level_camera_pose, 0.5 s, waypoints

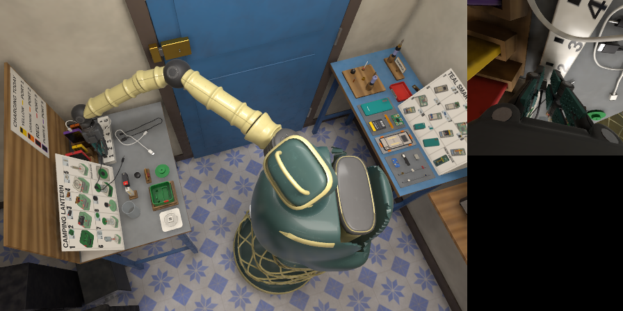R -664 1433 679, 9 94 -32, 96 0 28, 15. Base. Camera 2322, -1 91 41, 100 1 0
R334858420509594468596500528015 B500500500

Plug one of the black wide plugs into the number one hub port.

R334862420509594468596500528000
